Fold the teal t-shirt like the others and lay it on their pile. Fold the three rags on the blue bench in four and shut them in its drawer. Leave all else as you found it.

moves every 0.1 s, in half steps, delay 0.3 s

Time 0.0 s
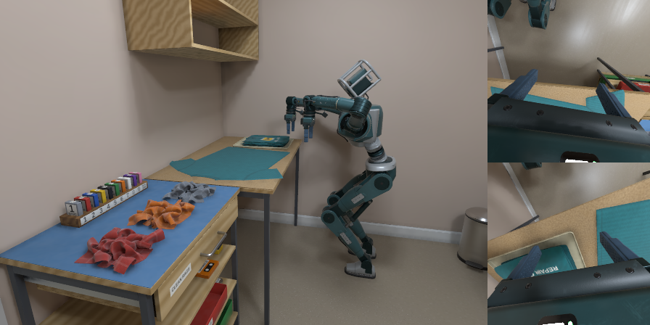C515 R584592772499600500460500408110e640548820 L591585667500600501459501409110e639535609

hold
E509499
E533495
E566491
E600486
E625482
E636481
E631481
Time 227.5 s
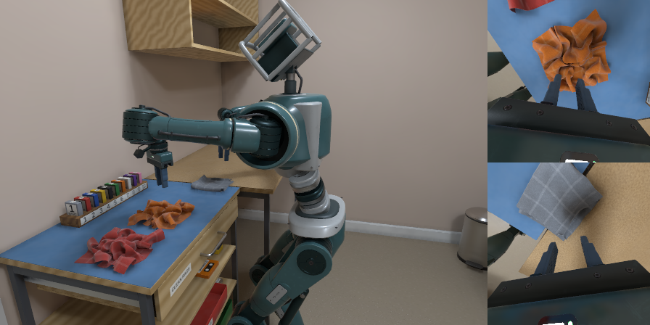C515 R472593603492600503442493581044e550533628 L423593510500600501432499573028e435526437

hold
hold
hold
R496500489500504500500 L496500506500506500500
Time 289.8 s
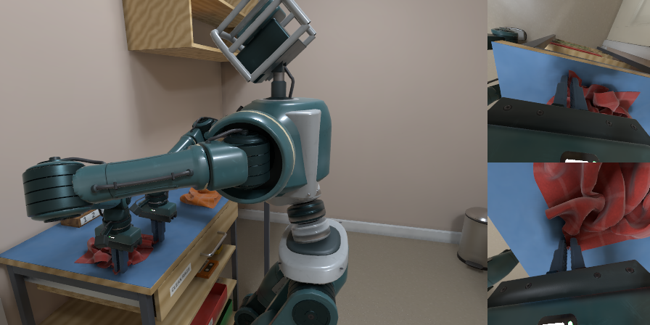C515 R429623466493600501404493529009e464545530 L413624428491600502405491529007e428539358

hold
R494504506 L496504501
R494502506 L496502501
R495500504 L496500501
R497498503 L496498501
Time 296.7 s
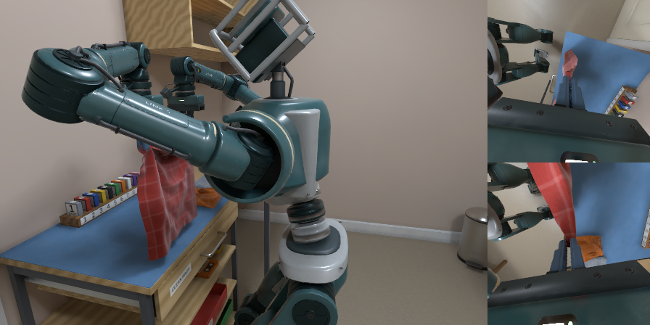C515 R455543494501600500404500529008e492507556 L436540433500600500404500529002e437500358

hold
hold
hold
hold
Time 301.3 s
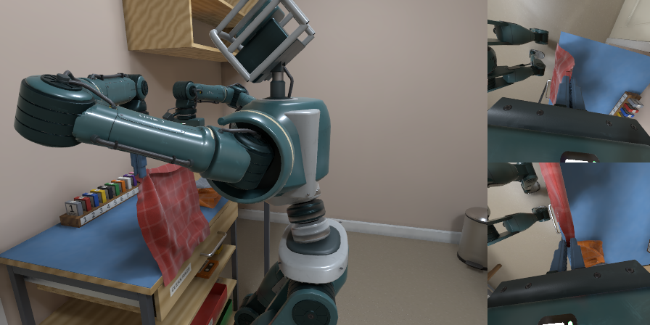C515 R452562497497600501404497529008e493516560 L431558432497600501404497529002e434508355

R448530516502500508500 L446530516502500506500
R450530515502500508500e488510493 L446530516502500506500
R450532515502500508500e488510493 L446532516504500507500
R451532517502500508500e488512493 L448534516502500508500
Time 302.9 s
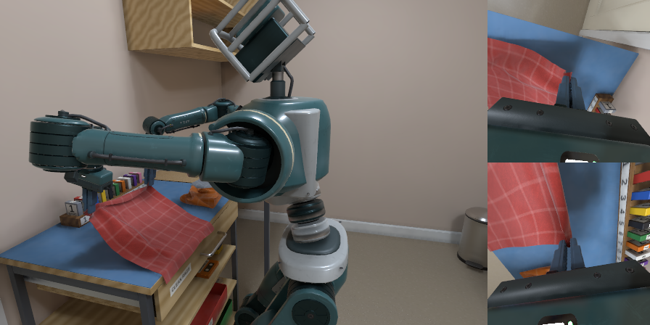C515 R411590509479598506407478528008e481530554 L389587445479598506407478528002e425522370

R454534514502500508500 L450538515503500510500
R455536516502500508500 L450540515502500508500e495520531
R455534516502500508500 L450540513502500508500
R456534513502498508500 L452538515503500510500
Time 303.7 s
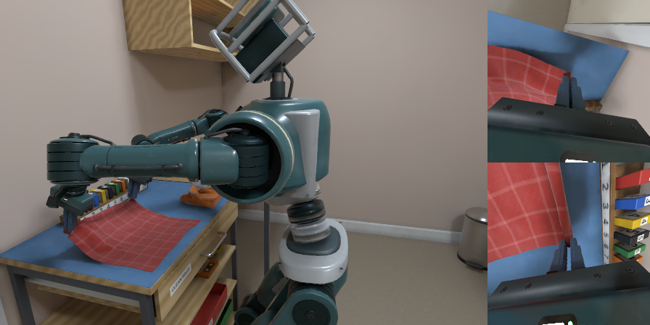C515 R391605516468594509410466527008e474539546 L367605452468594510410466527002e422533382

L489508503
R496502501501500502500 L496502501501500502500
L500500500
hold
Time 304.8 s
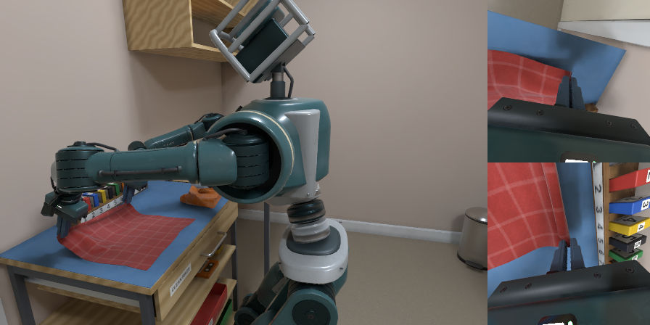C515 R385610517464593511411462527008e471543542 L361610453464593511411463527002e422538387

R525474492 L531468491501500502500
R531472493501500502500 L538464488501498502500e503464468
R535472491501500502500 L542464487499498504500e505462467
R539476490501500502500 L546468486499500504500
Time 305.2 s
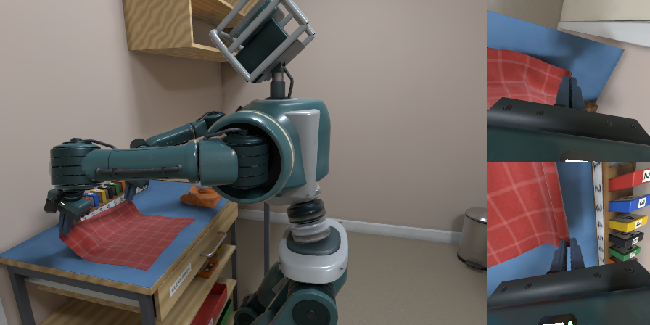C515 R388606517463592511412461527008e473541545 L364606452463592511412462527002e422536384

R540480488501500502500e519478521 L548474485
R542482487502500501500 L550478485501500502500
R544482487502500501500 L552478484501500502500
R548486487501500502500 L554482484501500502500
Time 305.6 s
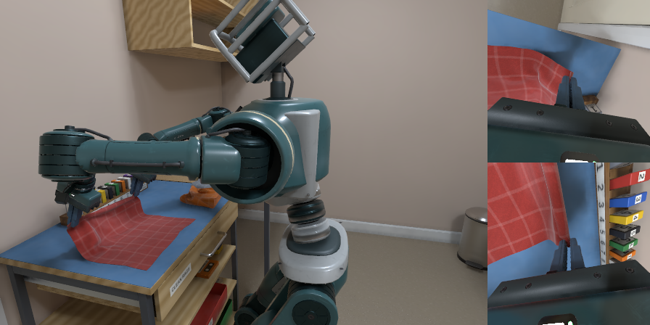C515 R394601515461592511412460527008e477538550 L372599450461591511413459526002e423529377

R548488487501500502500 L554482484501500502500
R548492485501500502500 L555488483501500502500
R546494486501500502500 L555492483501500502500
R547500488501500502500 L555500483501500502500
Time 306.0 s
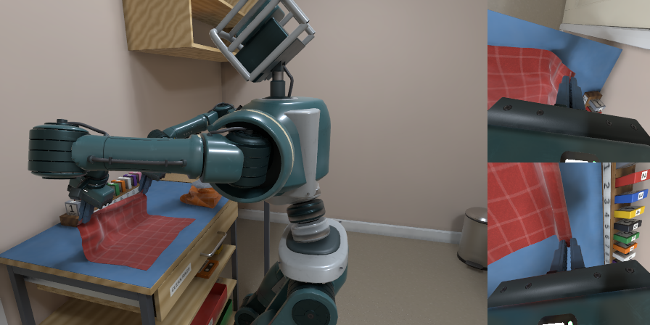C515 R405597512460591512413458526008e481534554 L384594446459590512413457526002e425526369

R544504487 L554506484
R544510487501500502500 L554512484
R542514487 L554518484500500500500e505502488
R543516489 L554522484501500502500e504502493
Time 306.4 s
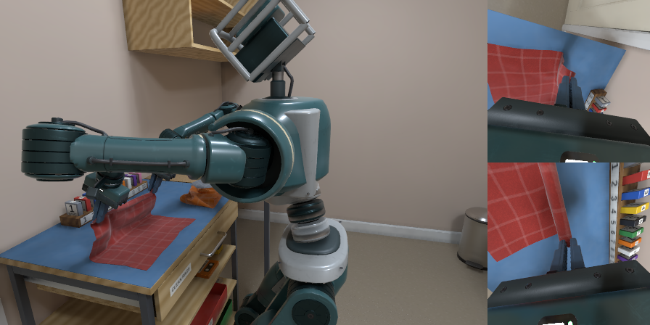C515 R415597509458590512414456526008e486533558 L396593443457590513414456526002e427524363

R543518489 L554522484
R544518487 L551522482
R545520489 L550524485
R543522489e508506506 L548528485
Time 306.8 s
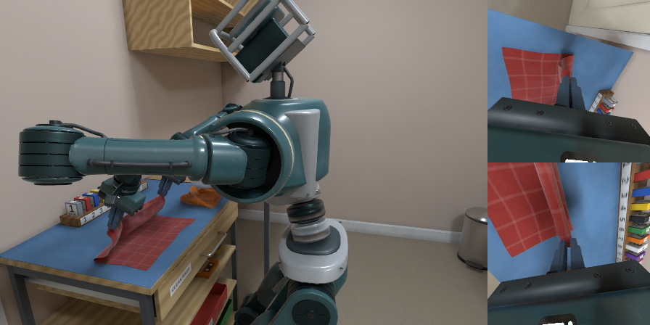C515 R424599506457589512414455526008e489535560 L407597439457589513415455526002e428525360

R543526489e505506503 L548532485498500499500
R542528487501500498500 L544536487
R542532487 L542538487499500496500
R542536487499500496500 L542542487
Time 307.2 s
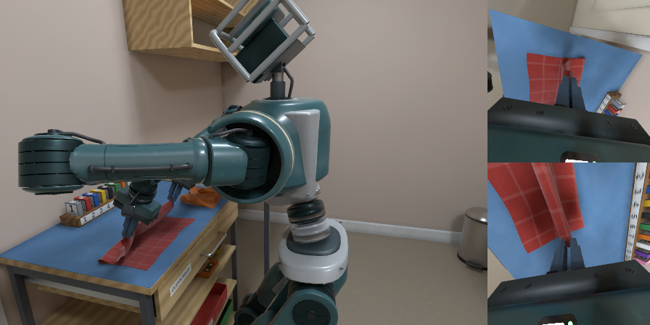C515 R434604504457589512414455526008e491537562 L417602436457589513415455526002e428528358

R540538488498500494500 L538542488498500494500
R527538494498500492500 L527542492498500492500
R513538496498498492500e501510502 L513540496498500492500e497516509
R502532499498500492500e497512497 L502534499498500494500
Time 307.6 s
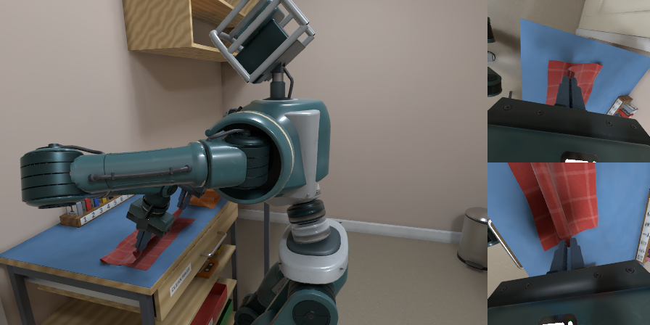C515 R441610501459590512414457526008e491540562 L425609434458590513414456526002e427533359

R496524501e497512497 L496526501499500496500
R496514501e497508497 L496516501
L498504501499500498500
hold
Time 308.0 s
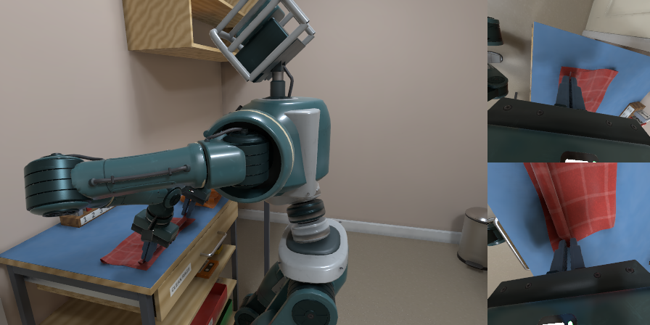C515 R445617500463592511412462527008e491544561 L429618433463592511412461527002e427537361

hold
hold
hold
R502502499501500498508 L502500499501500502510
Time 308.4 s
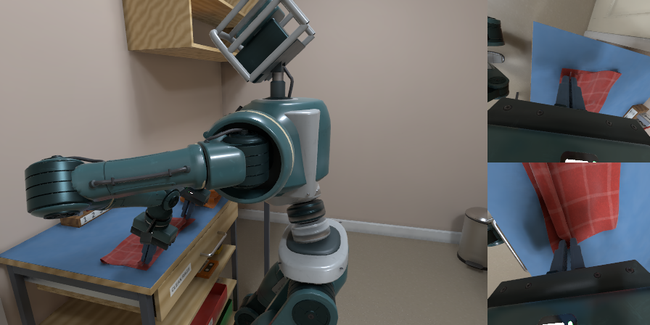C515 R444619500464593511411462527008e491545561 L429620433464593511411463527002e427538361

R504502499499500498510 L504500499501500502511
R508502498500498500506 L508502498
R513502496500498500505 L513502496500500500508
R527500492 L527502492
R540498488500500500506 L538498488
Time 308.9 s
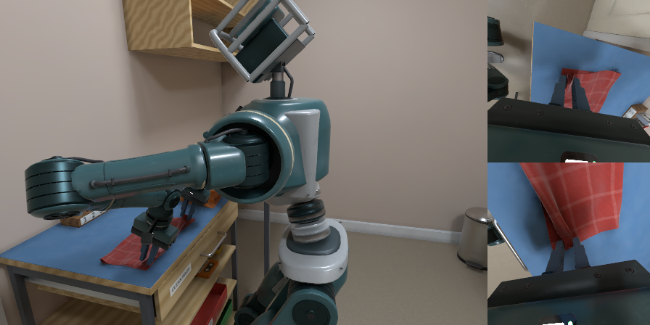C515 R445619500465593511411463527018e491545561 L429620433463592511411462527013e427539361

R544492487 L538492486495506497500
R539484490499500498500 L532486488492516494505
R529470498499500496500 L520474492489524493500
R520458504499500496500 L513466494489528491500
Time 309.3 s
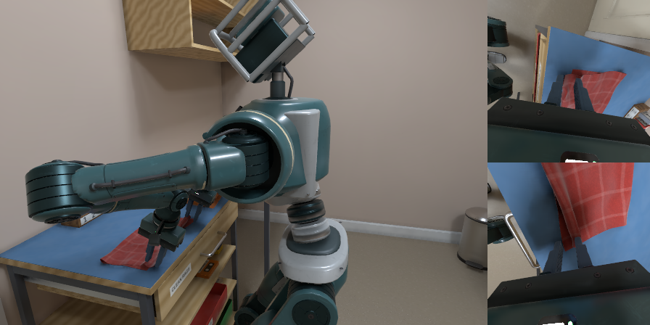C515 R451619499465593511411463526024e492546561 L435620431464593511411462527021e427540361

R516454510499500496500 L503466497489530491500e504454493
R514458510498500494500 L499472498489532493504e504458493
R512462513 L496478499492532494500e506466492
R512464517499500496500 L492484502494532494500
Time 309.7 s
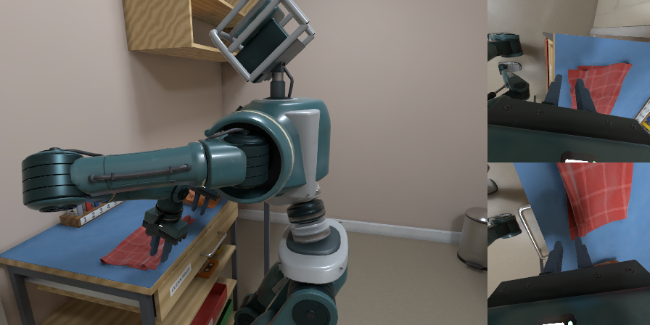C515 R457614498466594510410465526024e494544563 L439615429470595509415469542026e427535359

R513468521499500496500 L487486504494532494500
R511468524498500494500 L482486503494534494504
R513468528 L478486504494534494500
R510472526499502496500 L475488508496534493500
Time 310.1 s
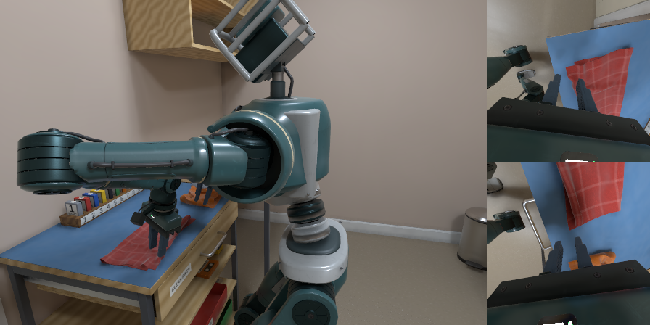C515 R460604502469595509409468527024e499538566 L438610429478597509428477565030e428527358

R505482517 L475490508496532493500
R500494508501500498500 L475492508496530495500
R501500502 L485496505497520497500
hold
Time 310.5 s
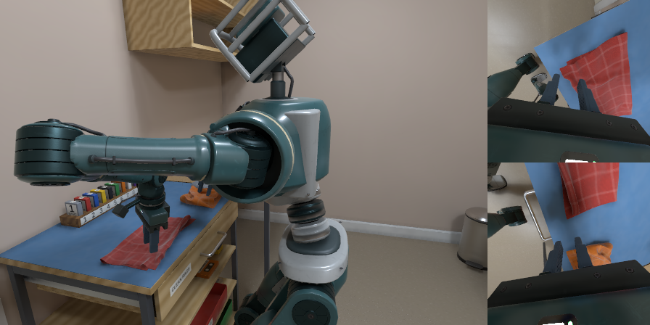C515 R462599506472596508408470527024e508534570 L434607430484598510443483580034e429524356

hold
hold
hold
hold
L499502498
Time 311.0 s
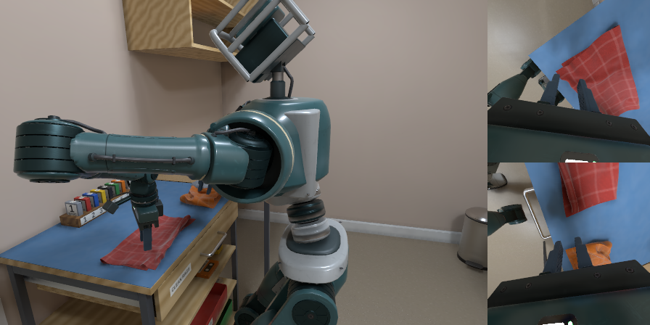C515 R462598507473596509408471527024e509534570 L430606431488599509454486588034e430523356

hold
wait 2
R496500499498506499500 L499498496498500501509
R489500499496512499503e493494498 L496494493498500501508
R484500501493518498500e490494495 L493490490498498499500
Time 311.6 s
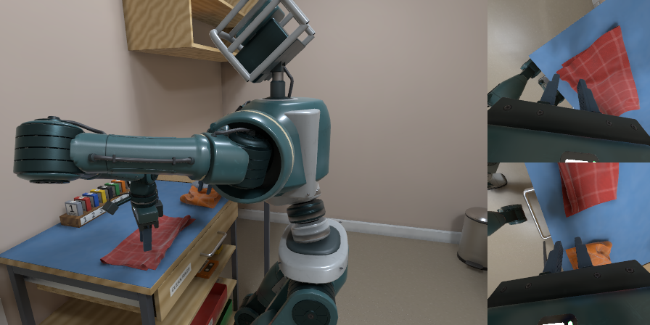C515 R462598507473596509408471527024e508534570 L430606431488599509454486588034e430523356

R481500499493524496500 L491488484499496498497
R477502501491530497500 L488484481498496499500
R475504499491532497500 L487484477498496499500e513486479
R473504500489534497500 L485484477497496497500
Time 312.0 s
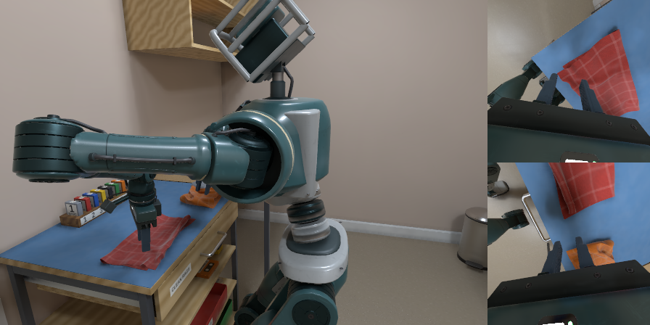C515 R461598507474596508410473535027e507533570 L430605430489599508454487588042e430522355

R475504499488534495504 L484484476497496497497
R475504499488534495500 L486484475497496497500
R474504497489532497504 L484484474498496499500
R477506499491532497500 L484484474498496499500
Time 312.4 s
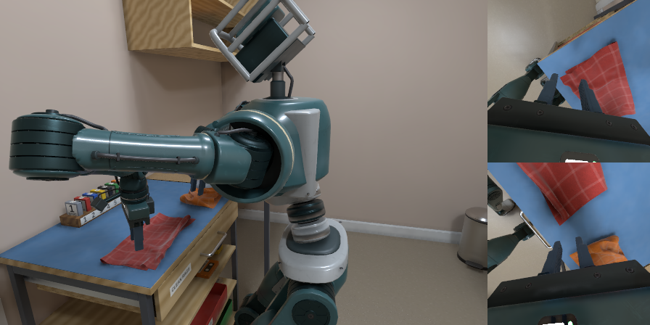C515 R455599507479598506420479556027e504534568 L427602425490599506451489586040e433520351

R477506499491534497500 L483486472497496497497
R477506499489534497500 L481486472497496497500
R476506497489532497504 L481486472498496499500
R476508497492532494500e481500491 L482488470498496499500
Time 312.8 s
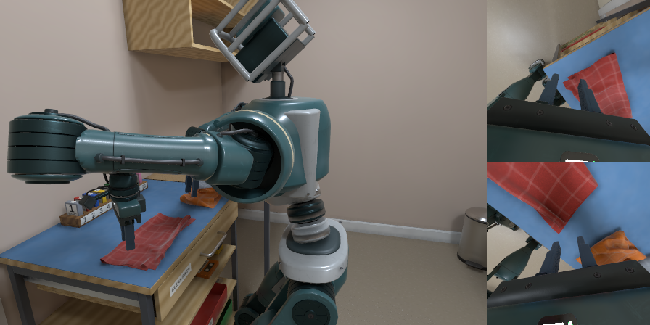C515 R449600507484599503438488577032e501535567 L423598419492600504448492585034e436519346

R476508497494534494500 L482488468499498496500
R476510497496536495500 L479488467499500496500
R478512496496534495503 L477486467e518494482
R480514496496534495500 L479488467498500499500e517496480
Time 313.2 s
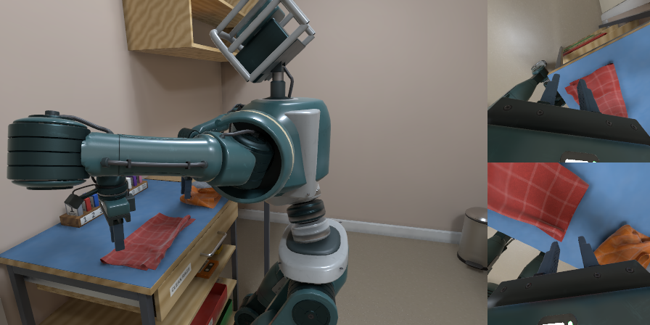C515 R444601506487599499458496591036e498537566 L419595412493600502445495584034e439520341

R480516496496534495500 L479488465499500496500e517502480
R479518494496534493500 L476490463
R479520494496534493503 L474490464499500498500
R479520494496534495500 L476490461499500498500
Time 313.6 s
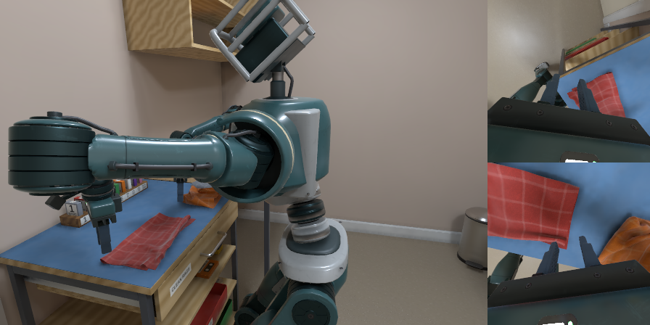C515 R440604506491600499483500599039e493538563 L415592405495600501445497584034e443519336

R479522494496534495500 L476488461499500496500
R482520495496532495500 L476490463
R484518494497528497500 L477492467
R488514495497522497500 L484494474498500499500
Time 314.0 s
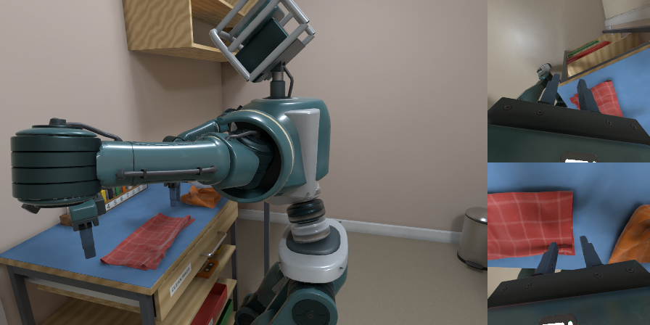C515 R436607505495600497505503600042e489540560 L410590398498600501445498584034e447521332

R491510497498516499503 L488496481
L493498490
R498502501500502500500
hold
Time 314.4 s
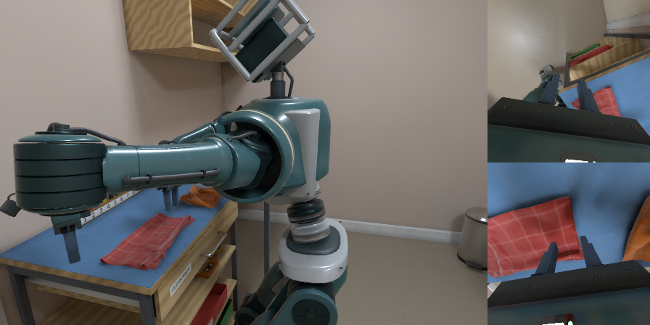C515 R432611503498600495527505596042e486543558 L406588391500600500445500584034e449522329

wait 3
R502506501
R502514501
R504522499
R504526499
